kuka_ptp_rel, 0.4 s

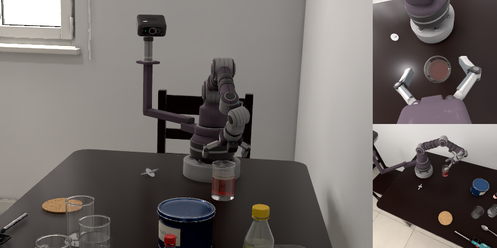R joints -55 56 1 70 -24 100 21, 108 168 116, -36 -62 -70, -87 50 0, 92. Camera 1112 1249 526, -61 -76 -22, -78 62 3

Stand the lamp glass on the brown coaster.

PTP_REL {A1 -0.63, A2 2.05, A3 -1.24, A4 -0.30, A5 -0.46, A6 -1.91, A7 -0.31}
GRIP(77.0)
